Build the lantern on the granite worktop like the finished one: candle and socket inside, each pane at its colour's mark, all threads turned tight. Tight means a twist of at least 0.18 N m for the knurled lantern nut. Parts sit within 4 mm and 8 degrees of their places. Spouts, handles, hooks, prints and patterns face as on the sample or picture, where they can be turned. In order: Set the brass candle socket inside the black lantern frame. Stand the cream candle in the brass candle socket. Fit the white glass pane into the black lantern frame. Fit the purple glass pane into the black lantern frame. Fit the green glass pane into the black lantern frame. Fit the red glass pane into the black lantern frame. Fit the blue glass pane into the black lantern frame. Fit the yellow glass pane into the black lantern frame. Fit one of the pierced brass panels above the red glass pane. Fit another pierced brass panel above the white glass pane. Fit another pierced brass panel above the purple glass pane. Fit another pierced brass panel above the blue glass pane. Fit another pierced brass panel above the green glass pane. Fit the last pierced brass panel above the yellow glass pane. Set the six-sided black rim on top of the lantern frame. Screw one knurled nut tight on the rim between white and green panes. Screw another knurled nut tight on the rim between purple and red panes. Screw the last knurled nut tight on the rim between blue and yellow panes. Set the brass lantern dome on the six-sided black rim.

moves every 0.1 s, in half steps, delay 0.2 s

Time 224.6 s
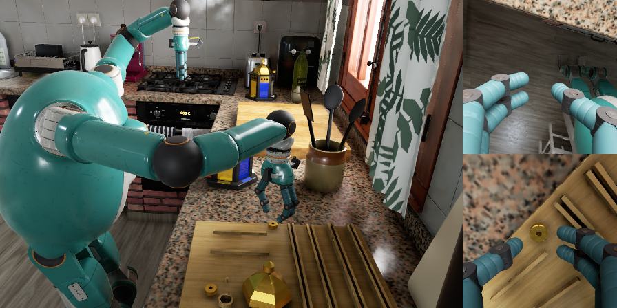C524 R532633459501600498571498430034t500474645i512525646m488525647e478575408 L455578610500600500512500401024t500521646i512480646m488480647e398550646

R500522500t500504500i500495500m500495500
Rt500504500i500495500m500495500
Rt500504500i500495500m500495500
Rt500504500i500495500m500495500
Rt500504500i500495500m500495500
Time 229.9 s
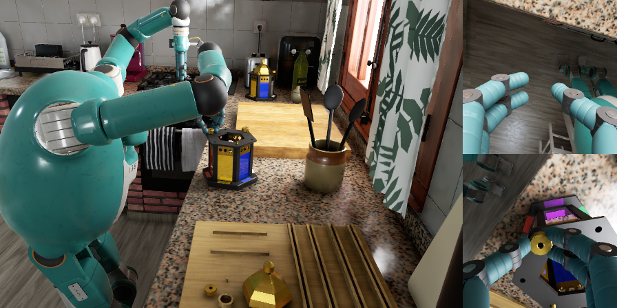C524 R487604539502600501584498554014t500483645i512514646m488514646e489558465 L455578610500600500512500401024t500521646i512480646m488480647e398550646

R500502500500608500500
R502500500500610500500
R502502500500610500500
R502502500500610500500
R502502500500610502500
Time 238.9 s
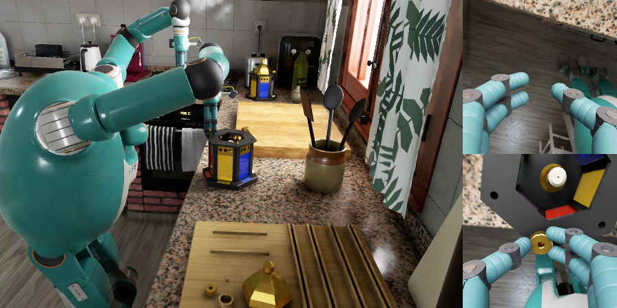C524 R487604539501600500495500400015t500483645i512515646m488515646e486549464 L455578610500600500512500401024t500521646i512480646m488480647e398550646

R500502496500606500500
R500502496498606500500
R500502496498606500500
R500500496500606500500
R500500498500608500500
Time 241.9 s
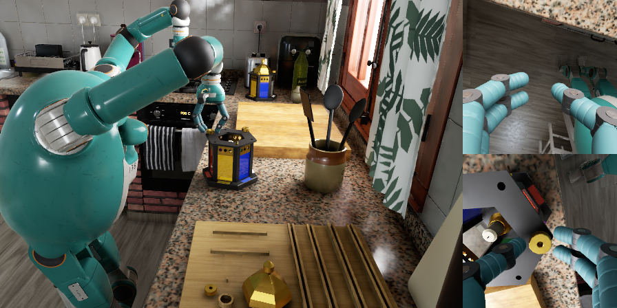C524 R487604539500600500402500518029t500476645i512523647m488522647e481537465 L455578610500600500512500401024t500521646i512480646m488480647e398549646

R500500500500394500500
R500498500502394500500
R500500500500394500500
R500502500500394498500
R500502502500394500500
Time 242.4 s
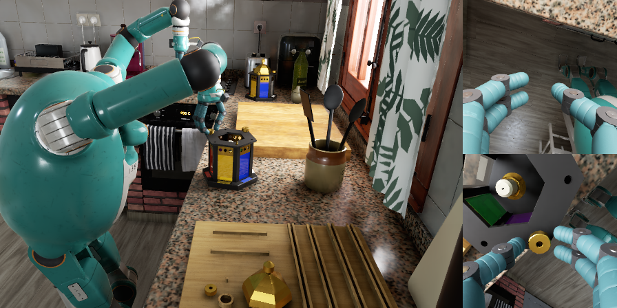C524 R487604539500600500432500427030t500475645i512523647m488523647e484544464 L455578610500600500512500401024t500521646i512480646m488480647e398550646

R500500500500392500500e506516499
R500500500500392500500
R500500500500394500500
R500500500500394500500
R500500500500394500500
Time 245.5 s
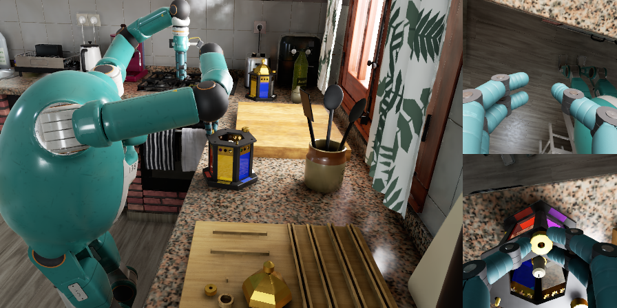C524 R487605539500600500519500598015t500483645i512515646m488515646e489562466 L455578610500600500512500401024t500521646i512480646m488480647e398550646

R502498500500604500500e496480496
R502500500500606500500t500511496i500491497m500492498
R502500500500606500500t500513495i500490497m500491497
R502500500500606500500t500514494i500489496
R502500500500606500500
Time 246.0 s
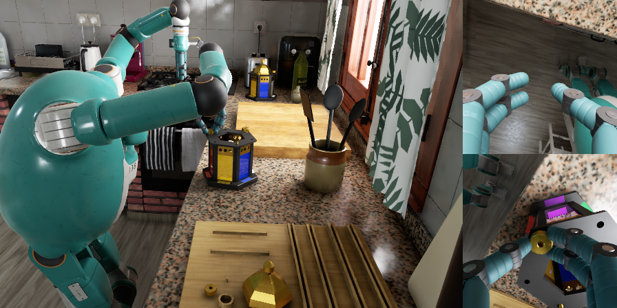C524 R487605539500600500589500546015t500483645i512515646m488514646e489558465 L455578610500600500512500401024t500521646i512480646m488480647e398549646

R502500500500606500500
R502500500500606500500
R502500498500606500500
R502500498500606500500e494476497
R502500498500606500500
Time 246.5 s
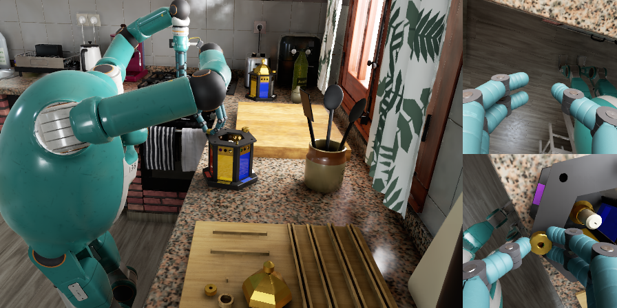C524 R487605539500600500587500450014t500483645i512514646m488514646e488555465 L455578610500600500512500401024t500521646i512480646m488480647e398549646

R502500498500606500500
R502500498500606500500
R502500498498604500500
R502500498500604500500
R502500496500606500500
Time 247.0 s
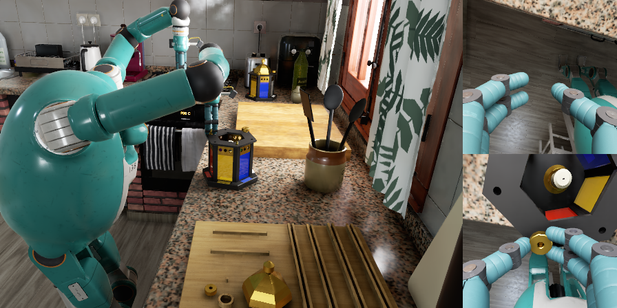C524 R487605539501600500505500400014t500483645i512514646m488514646e486550464 L455578610500600500512500401024t500521646i512480646m488480647e398549646

R502500496500608502500e492476499
R502500498500606502500
R500500498500606500500
R500500496498606500500
R500500498498606500500
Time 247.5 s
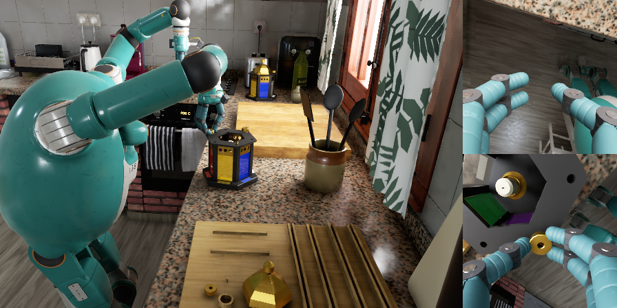C524 R487605539500600500419500441014t500483645i512514646m488514646e484544464 L455578610499600500512500401024t500521646i512480646m488480647e398550646

R500500498500606500500e484470504
R500500498500604500500
R500500498500604502500
R500500498500606502500
R500500498500606500500
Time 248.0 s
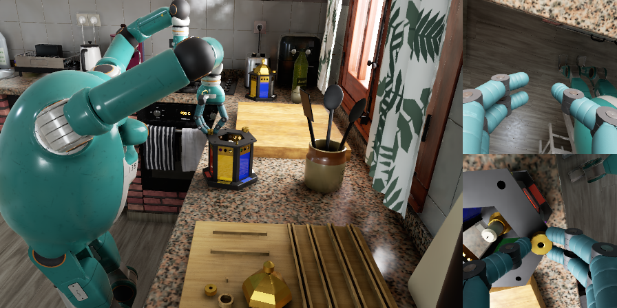C524 R487605539501600500407501536014t500483645i512514646m488514646e480537465 L455578610500600500512500401024t500521646i512480646m488480647e398549646

R498500498500606500500
R498500500500598500500
R500500500500562500500
hold
hold
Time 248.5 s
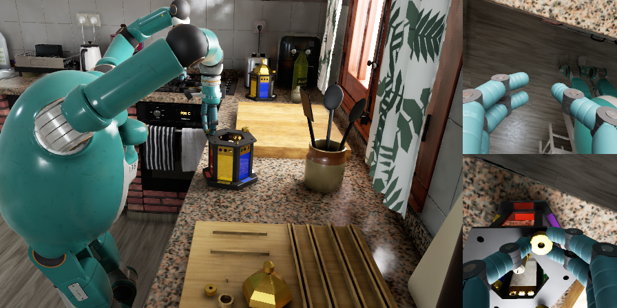C524 R487605539500600500478500598014t500483645i512515646m488514646e476530466 L455578610500600500512500401024t500521646i512480646m488480647e398549646

hold
R500498500500498500500t500507497i500495498m500495498
R500498500500496500500t500501500i500499500m500499500
R500496500500494500500t500498500i500501500m500501500
R500496500500486500500t500497500i500502500m500503500
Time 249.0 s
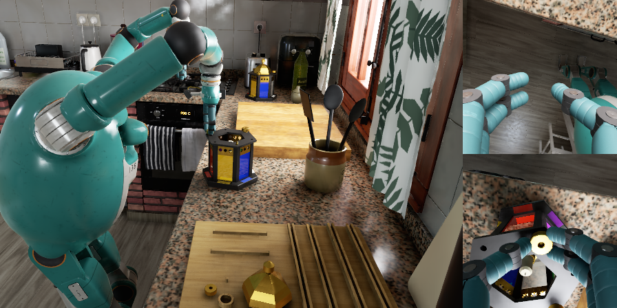C524 R487605539500600500487500599015t500483645i512515646m488515646e476530466 L455578610500600500512500401024t500521646i512480646m488480647e398549646

R500496500500452500500t500497500i500504500m500504500
R500498500500414500500t500495500i500506500m500507500
R500500500500396500500m500507500
R500500500500394500500m500505500
R500500500500394500500m500502500
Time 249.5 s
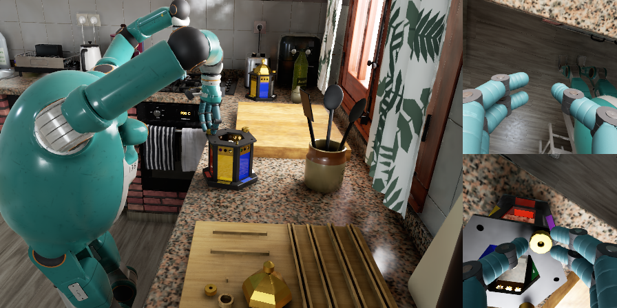C524 R487604539500600500444500583025t500478645i512520647m488520646e478532466 L455578610500600500512500401024t500521646i512480646m488480647e398549646

R500500500500392498500i500501500
R500500500500392498500e510518499
R500500500500394500500
R500500502500394500500
R500500500500392500500
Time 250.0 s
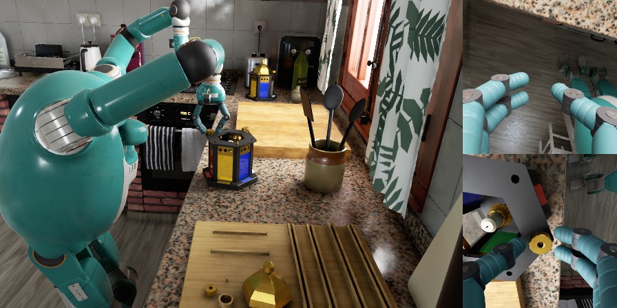C524 R487604539500600500400500496030t500476645i512523647m488523646e482539464 L455578610500600500512500401024t500521646i512480646m488480647e398550646

R500502500500392500500
R500502500500394498500
R500500500500394498500
R498500500500392500500
R500500502500392500500
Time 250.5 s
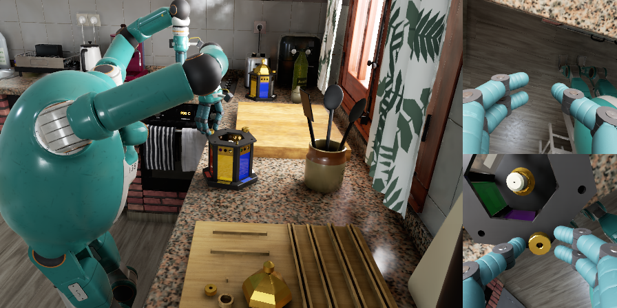C524 R487604539501600500450500413030t500476645i512523647m488523646e485546464 L455578610500600500512500401024t500521646i512480646m488480647e398550646

R500500500500394500500
R500500500500394500500e504512502
R500500500500394500500
R500500500500392500500
R500500500500392500500
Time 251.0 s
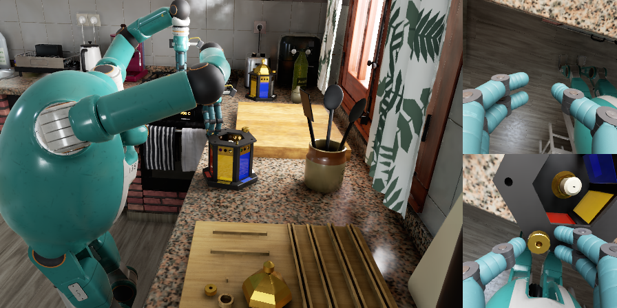C524 R487604539500600500547500412030t500476645i512523647m488523646e487551464 L455578610500600500512500401024t500521646i512480646m488480647e398550646

R500500500500392500500
R500500500500402500500
R500500500500438500500
hold
hold
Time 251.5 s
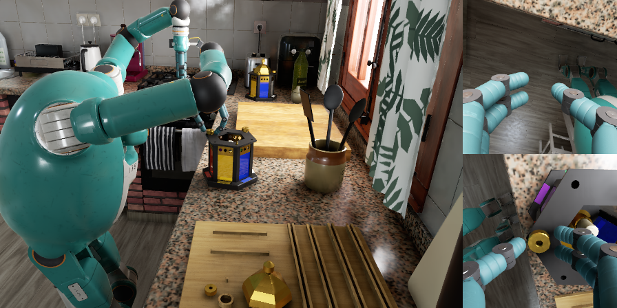C524 R487604539500600500599500486030t500476645i512523647m488523646e488556465 L455578610500600500512500401024t500521646i512480646m488480647e398550646

R500500500500500500500
hold
Rt500503500i500496500m500496500
R498504500500502500500t500511500i500488500m500488500
R498506498500506500500i500488500
R500504498500506500500t500502499i500498499m500498499
R502502498500506500500t500510495i500492496m500494497
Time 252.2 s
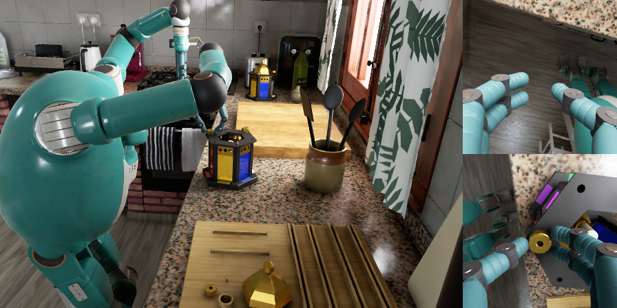C524 R487605539500600500599500490019t500481645i512517647m488517647e488557465 L455578610500600500512500401024t500521646i512480646m488480647e398550646

R500504500500506500500t500523488i500483491m500486492
R500502500500506500500t500529484i500477489m500479490
R502500500500506500500m500481491
R502498500500512500500t500529484i500476489m500480491
R502498500500546500500
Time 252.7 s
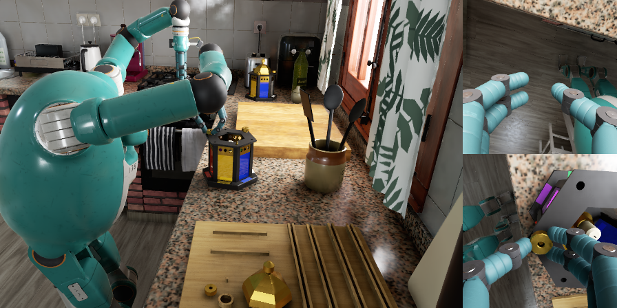C524 R486605539500600500599500484014t500484644i512516646m488513645e488557465 L455578610500600500512500401024t500521646i512480646m488480647e398550646

R502500500500580500500
R502500500500596500500i500476489
R502498498500600500500e494476497
R502500498500602500500
R502500498500602500500
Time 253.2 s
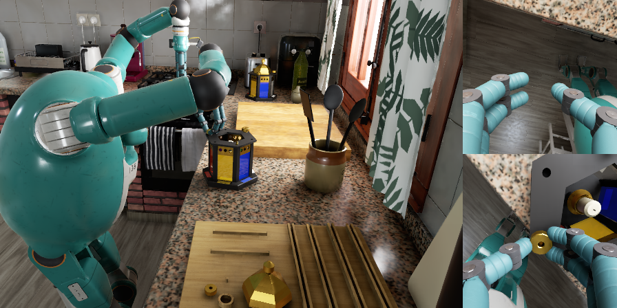C524 R486605539500600500572500431013t500484644i512516646m488513645e488555464 L455578610500600500512500401024t500521646i512480646m488480647e398550646

R502500498500602500500
R502500498498600500500
R502500496498600500500
R502500496500602500500
R502500496500602500500
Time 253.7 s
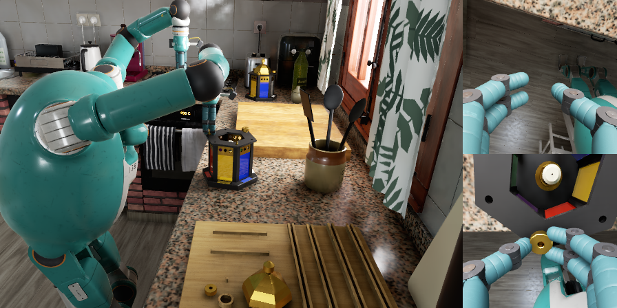C524 R487605539500600500487500401013t500484644i512515646m488513645e486550464 L455578610500600500512500401024t500521646i512480646m488480647e398550646

R502500496500600502500e490474497
R499500494500600502500
R499500494500600500500
R499500494498602500500
R500500496498594500500
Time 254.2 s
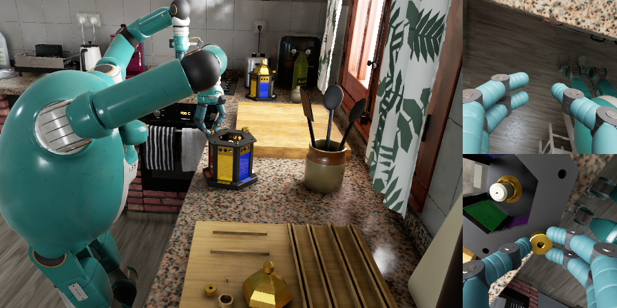C524 R487605539500600500412500453013t500484644i512515646m488513645e484544464 L455578610500600500512500401024t500521646i512480646m488480647e398549646

R498500496500560500500
hold
hold
hold
R498500496498528500500
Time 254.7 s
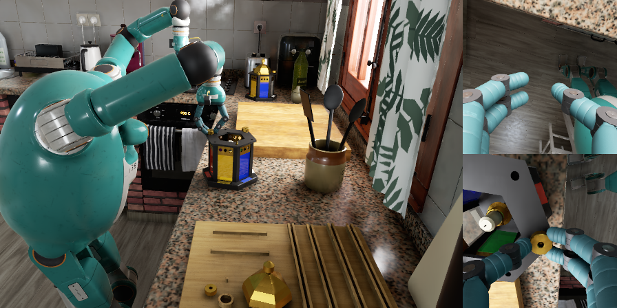C524 R487605539501600500400501505014t500484644i512515646m488513645e482540464 L455578610500600500512500401024t500521646i512480646m488480647e398549646

R498500496498556500500
R498500496500566500500
R498500496500562502500
R498500496500540502500
hold
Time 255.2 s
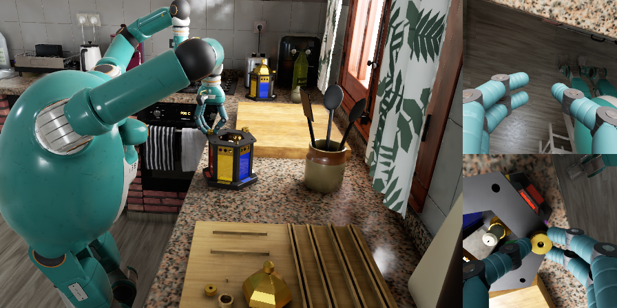C524 R487605539501600500409501541014t500484644i512515646m488514645e481538465 L455578610500600500512500401024t500521646i512480646m488480647e398549646

hold
R495500494498514500500
R496500496498524500500
R496500496500518500500
hold
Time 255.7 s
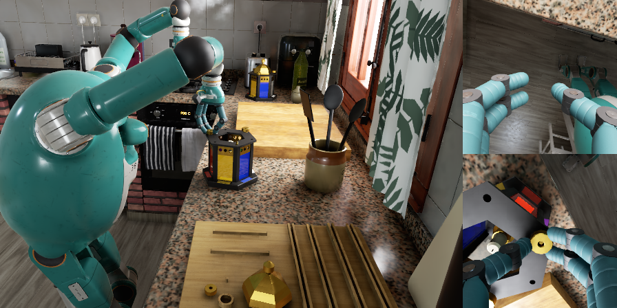C524 R487605539500600500417500556014t500484644i512515646m488514645e481537465 L456578610500600500512500401024t500521646i512480646m488480647e398549646

hold
hold
R496500496498512500500
R496500496498520500500
R496500496500516500500
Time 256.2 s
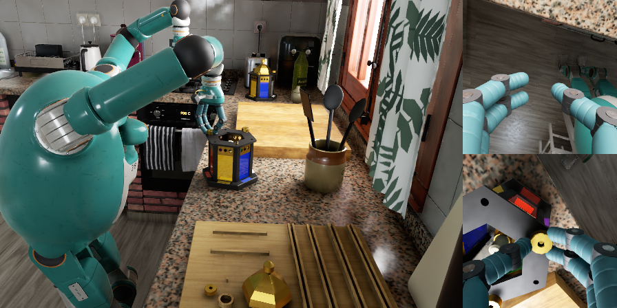C524 R487605539500600500421500561014t500484644i512515646m488514645e480536465 L456578610500600500512500401024t500521646i512480646m488480647e398549646

hold
Rm500478490
hold
Rt500522490i500482493m500483493
R496498498498498500500t500508497i500494498m500494498
R496498498498496500500t500499500i500501500m500501500
R496496498500496500500t500498500i500502500m500502500
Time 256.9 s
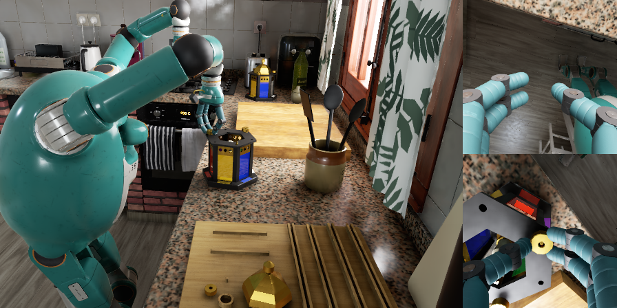C524 R487605539501600500426500567014t500484644i512515646m488514645e480536465 L456578610500600500512500401024t500521646i512480646m488480647e398549646

R496496498500496500500t500497500i500503500m500502500
R498498498500494500500i500504500m500502500
R500498500500488500500i500503500
R500500500500458500500
R500500500500426500500t500499500i500502500m500503500
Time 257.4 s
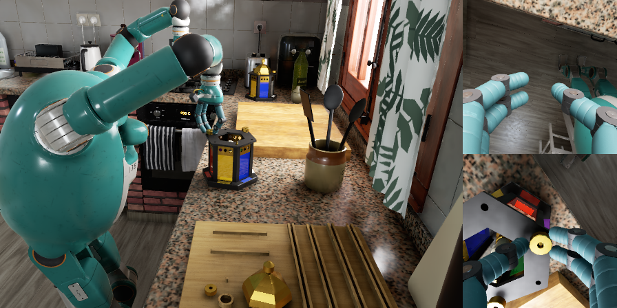C524 R487605539501600500423501563022t500479645i512518646m488518646e480536465 L455578610500600500512500401024t500521646i512480646m488480647e398549646

R500500500500410500500t500498500i500503500m500504500
R500500500500408500500
R500500500500406500500t500498501
R500500500500412500500
R500500502500446500500
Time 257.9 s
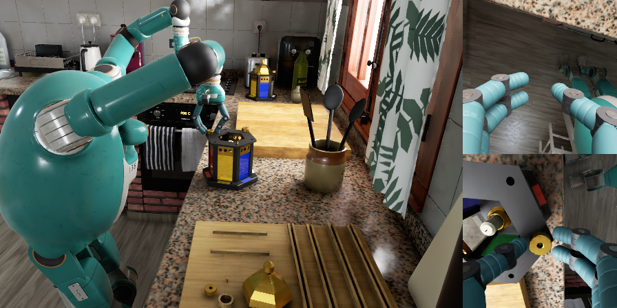C524 R487604539500600500400500504027t500478645i512522646m488522646e483541464 L455578610500600500512500401024t500521646i512480646m488480647e398549646

Rt500499500
R500500500500498500500
hold
Rt500504500i500497500m500497500
R500502500500502500500t500511500i500489500m500489500
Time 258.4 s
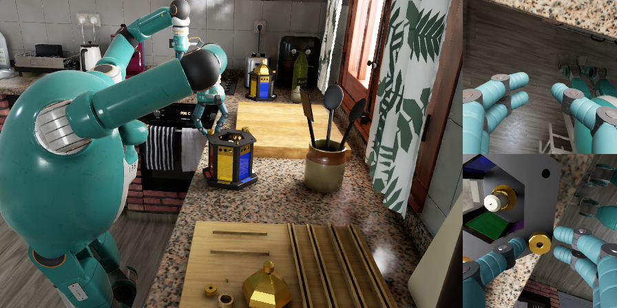C524 R487604539500600500407500462030t500476645i512523646m488522646e484544464 L455578610500600500512500401024t500521646i512480646m488480647e398549646

R500504502500506500500t500511500
R500504502500506500500t500502499i500499500m500499500
R498502500500506500500t500510495i500495497m500495497e496490502
R498502500500506500500t500522488i500486493m500485492e496490502
R498500500500506500500t500529483i500480490m500478489e498496504
R498500500500506500500t500528484e500500502
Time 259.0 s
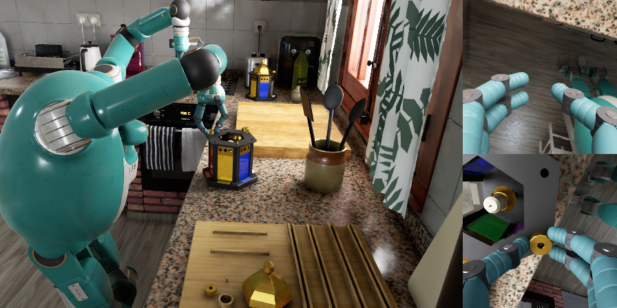C524 R487605539500600500406500466018t500482645i512516646m488517646e484543464 L455578610500600500512500401024t500521646i512480646m488480647e398550646

R496498500500512500500t500529484i500480491m500478490
R496498500500540500500
R496498500500566500500
R496498502500550500500m500477490
R496498504i500484493m500475489
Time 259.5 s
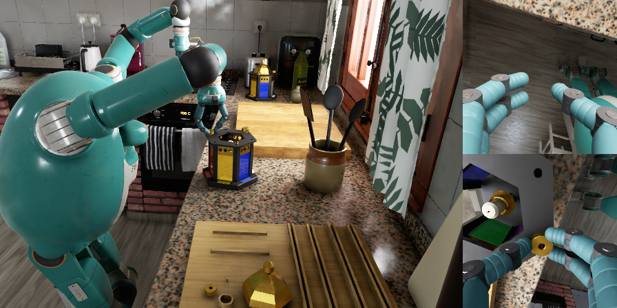C524 R487605539500600500402500481014t500484644i512513644m488516645e483542464 L456578610500600500512500401024t500521646i512480646m488480647e398550646

hold
hold
R498498504502510500500
R499498506502518500500
R499498506500514500500
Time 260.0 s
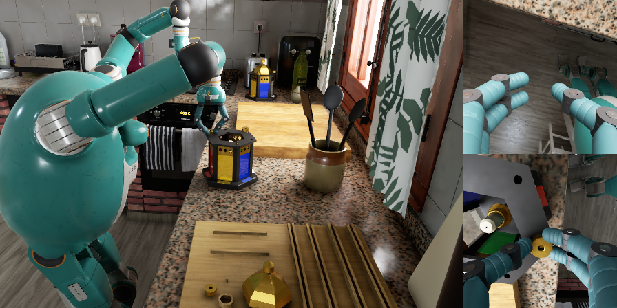C524 R487605538500600499400500502012t500484644i512511644m488516645e482540464 L456578610500600500512500401024t500521646i512480646m488480647e398550646

hold
hold
R500500502500500500500
hold
hold
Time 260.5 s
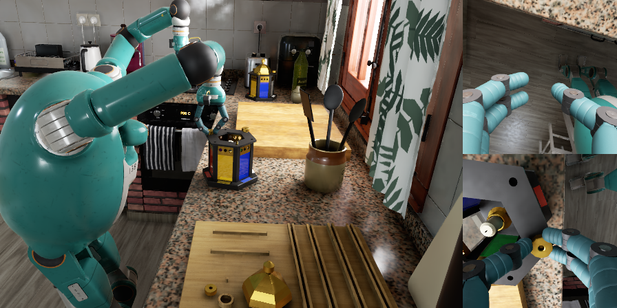C524 R487605538500600499400500509012t500484644i512511644m488517645e482540464 L455578609500600500512500401024t500521646i512480646m488480647e398550646

Rt500528485i500486494m500474488
R500500500500500500500
hold
hold
hold
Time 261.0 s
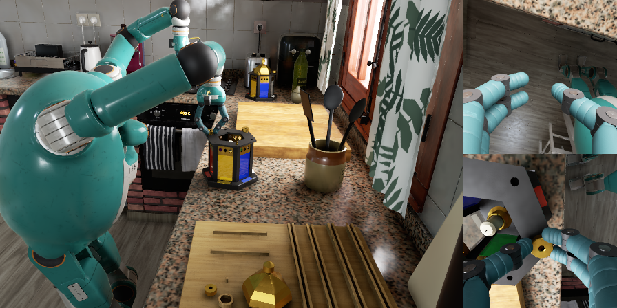C524 R487605538500600499400500507012t500485643i512510644m488517645e482540464 L455578610500600500512500401024t500521646i512480646m488480647e398550646

R498498504t500520491i500490496m500481492
R497498506t500506498i500497499m500494498
R497498506502500500500t500499500i500501500m500501500
R498498504502498500500t500498499i500502499m500502500
R498498504500496500500t500498499i500503499m500504500
R498494504500496498500t500497500i500505500m500505500
R500474502502504500500t500492501i500513502m500507501
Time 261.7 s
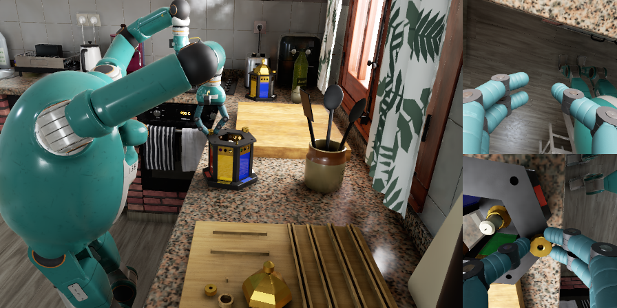C524 R487605538500600500400500506017t500481644i512513645m488518646e482540464 L455578609500600500512500401024t500521646i512480646m488480647e398550646

R501458492500510500500t500491502i500514502
R503464449500500500500t500494501i500509501
R507480407500486500500
R509494381500476500500
R508502375500470500500
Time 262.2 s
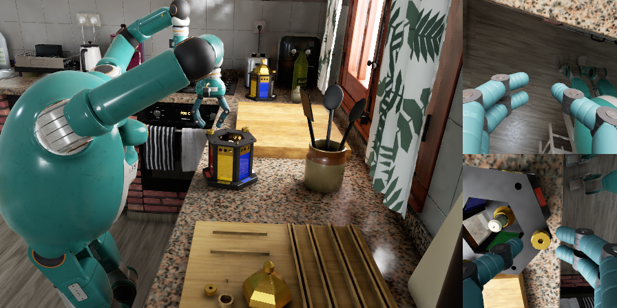C524 R487598535500600500400500507036t500473645i512526646m488525647e481537460 L455578610500600500512500401024t500521646i512480646m488480647e398550646

R508512377498466502500
R506518379498464502500
R508526379498462502500e469524386
R509532381498460500500e462528393
R507536381498458500500e454532398
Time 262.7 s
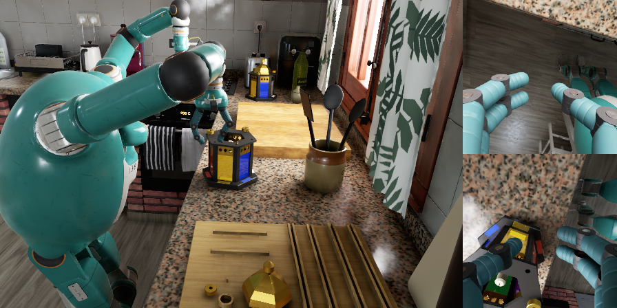C524 R489600501500600500402500478037t500472645i512526646m488526647e479541427 L455578610500600499512500401024t500521646i512480646m488480647e398550646

R507536383498458500500e444530403
R507538381498456502500e437530410
R509536381498456502500e430524418
R509538383498456500500
R509536383498456500500
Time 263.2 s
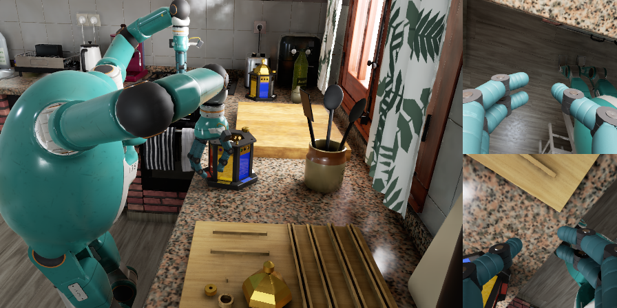C524 R491609468499600499418499442037t500472645i512526646m488526647e464549399 L455578610500600499512500401024t500521646i512480646m488480647e398550646

R507536381498458500500
R507536383500460500500
R509536383500462500500
R509536381498464500500
R509536383498468498500
